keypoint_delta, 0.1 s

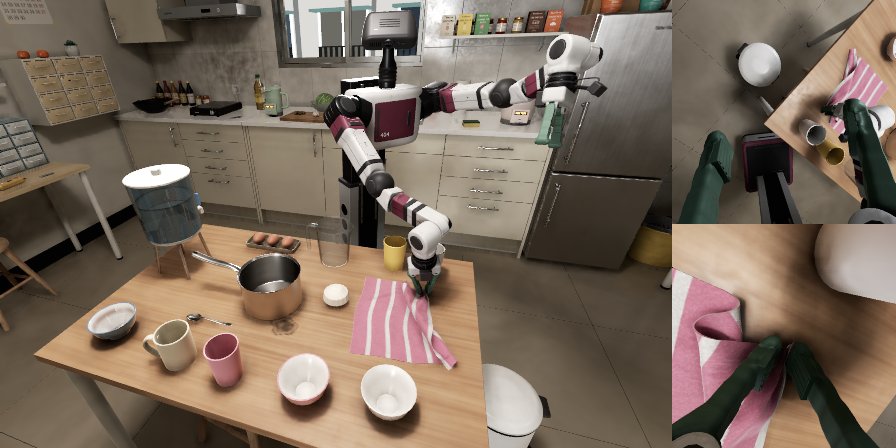R 245 670 760, 13 98 16, 99 -12 -8, 8. L 528 245 811, -10 94 -31, -72 -29 -63, 100. Camera 687, -2 50 87, 100 3 0

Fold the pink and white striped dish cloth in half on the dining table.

R503495502507500499498501499 L501501498499500501499500501
